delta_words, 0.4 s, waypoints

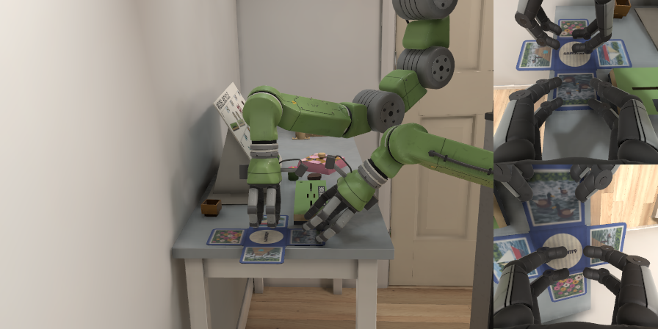R 18 427 1006, -3 98 -20, -16 -20 -97, 20, tips 18 -18 130, 18 18 131, -18 18 131, -18 -18 131. L 124 429 1010, -70 70 12, 17 0 99, 42, tips 18 29 147, 18 -29 147, -18 -29 146, -18 29 146. Base. Camera 457, -1 27 96, 100 5 0

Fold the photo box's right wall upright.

R left 1 down 20 near 5 tipaway 0 open 1t500500500i500500500m500500500r500500500 L right 0 tipaway 0 close 1i500500500m500499500r500500500 B500500500
